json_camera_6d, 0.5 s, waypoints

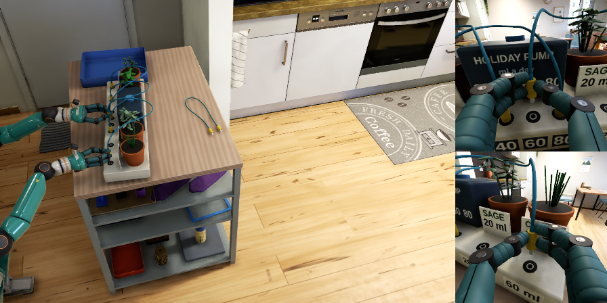R -479 4 1664, 83 -29 48, 56 50 -66, 5, tips 0 -11 144, 12 11 146, -12 12 147. L -525 -164 1829, 99 -3 13, 11 77 -62, 5, tips 0 11 144, 12 -11 146, -12 -11 146. Base. Camera 1293, 2 -71 -70
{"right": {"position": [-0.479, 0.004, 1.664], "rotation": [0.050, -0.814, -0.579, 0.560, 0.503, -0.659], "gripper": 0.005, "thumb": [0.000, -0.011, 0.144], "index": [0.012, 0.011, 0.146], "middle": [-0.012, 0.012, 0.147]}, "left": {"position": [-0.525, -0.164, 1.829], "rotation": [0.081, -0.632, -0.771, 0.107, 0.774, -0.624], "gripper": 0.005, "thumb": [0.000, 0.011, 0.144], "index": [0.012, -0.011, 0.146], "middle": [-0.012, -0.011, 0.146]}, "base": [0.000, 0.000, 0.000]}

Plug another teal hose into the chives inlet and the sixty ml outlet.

{"right": {"position": [-0.479, 0.011, 1.671], "rotation": [0.022, -0.811, -0.585, 0.564, 0.493, -0.662], "gripper": 0.000, "thumb": [0.000, 0.019, 0.125], "index": [0.012, -0.013, 0.134], "middle": [-0.012, -0.015, 0.133]}, "left": {"position": [-0.525, -0.155, 1.835], "rotation": [0.085, -0.633, -0.770, 0.162, 0.771, -0.616], "gripper": 0.000, "thumb": [0.000, -0.017, 0.127], "index": [0.012, 0.012, 0.134], "middle": [-0.012, 0.014, 0.133]}, "base": [0.000, 0.000, 0.000]}
